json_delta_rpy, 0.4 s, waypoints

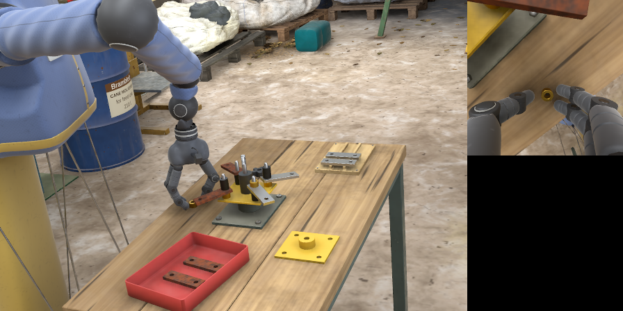R 518 -173 23, -4 -2 -100, -87 -49 5, 36, tips 0 -30 176, 15 29 178, -15 27 177. Base. Camera 975 -1810 816, -18 91 -37, 98 15 -12

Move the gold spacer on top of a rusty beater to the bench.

{"arm": {"position": {"x": 0.9, "y": 0.4, "z": 11.7}, "grip": 0.32, "thumb": {"thumb_x": 0.0, "thumb_y": -9.5, "thumb_z": 1.0}, "index": {"index_x": 0.0, "index_y": 2.9, "index_z": -0.1}, "middle": {"middle_x": 0.0, "middle_y": 3.9, "middle_z": 1.0}}}
